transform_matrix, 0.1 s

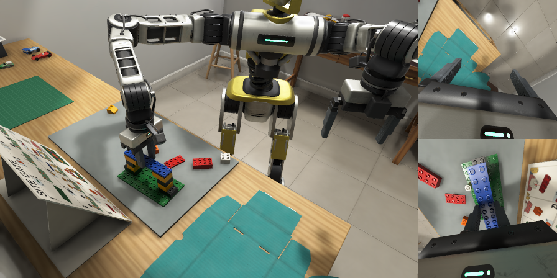R 481 -342 108, 0 0 -100, 89 -45 0, 31. L 498 157 287, 0 0 -100, 0 100 0, 110. Base. Camera 991 -116 661, -75 -7 -66, -13 99 3
right matrix: 0.454 0.891 0.003 0.481 0.891 -0.454 -0.001 -0.342 0.000 0.003 -1.000 0.108; gripper: 0.031
left matrix: -1.000 -0.001 0.001 0.498 -0.001 1.000 -0.001 0.157 -0.001 -0.001 -1.000 0.287; gripper: 0.110
base: 0.000 0.000 0.000

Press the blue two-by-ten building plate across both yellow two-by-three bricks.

right matrix: 0.455 0.891 -0.001 0.481 0.891 -0.455 -0.001 -0.342 -0.001 0.000 -1.000 0.092; gripper: 0.000
left matrix: -1.000 -0.001 0.000 0.499 -0.001 1.000 0.000 0.157 0.000 0.000 -1.000 0.286
